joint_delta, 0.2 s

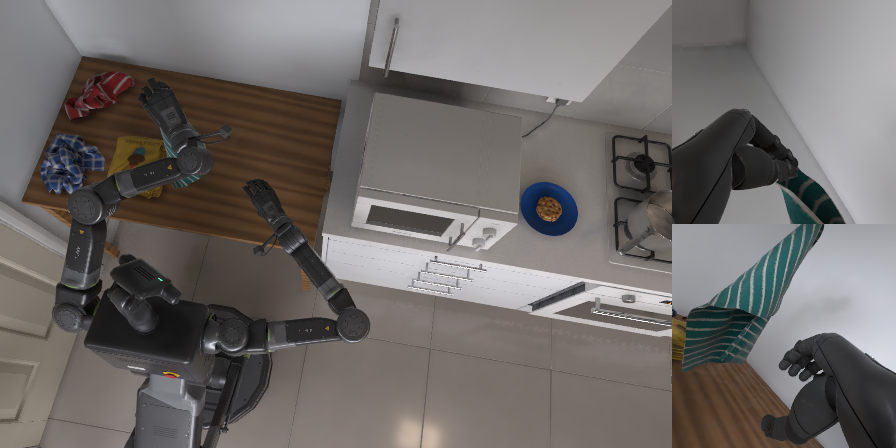R joints 100 79 -87 127 76 -11 17, 498 -172 1002, 50 50 -71, 51 50 70, 57, tips 15 10 124, 21 83 125, 4 83 125, -13 83 122, -28 85 109. L joints 138 -5 -87 57 12 -105 65, 599 47 1386, 69 62 -38, -28 -25 -93, 0, tips 15 -43 126, 22 -49 125, 6 -54 127, -12 -47 122, -28 -48 109. Torso joints 181. Base. Camera -63 -460 2441, 34 1 -94, 16 -99 5

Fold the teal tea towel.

R500500500500500500500501t500500500i500500500m500500500r500500500l500500500 Lt505457477i497522489m500513493r500499500l500499500 B500500500
